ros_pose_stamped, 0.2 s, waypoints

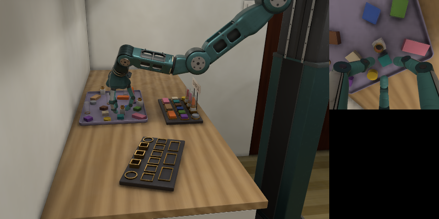R 584 -254 53, 0 0 -100, -28 96 0, 44, tips 0 -30 152, 26 15 153, -26 15 153. Base. Camera 851 878 510, -36 -86 -37, -93 38 2
pose: {position: {x: 0.5842, y: -0.2544, z: 0.0531}, orientation: {x: 0.143, y: -0.990, z: -0.001, w: 0.001}}
gripper: {position: 0.0435}
thumb: {thumb_x: 0.0000, thumb_y: -0.0298, thumb_z: 0.1522}
index: {index_x: 0.0261, index_y: 0.0151, index_z: 0.1527}
middle: {middle_x: -0.0262, middle_y: 0.0151, middle_z: 0.1527}
base: {forward: 0.0000, left: 0.0000, turn_left: 0.000}

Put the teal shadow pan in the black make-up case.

pose: {position: {x: 0.5864, y: -0.2536, z: 0.0518}, orientation: {x: 0.142, y: -0.990, z: 0.000, w: -0.001}}
gripper: {position: 0.0428}
index: {index_x: 0.0253, index_y: 0.0150, index_z: 0.1522}
middle: {middle_x: -0.0253, middle_y: 0.0150, middle_z: 0.1522}
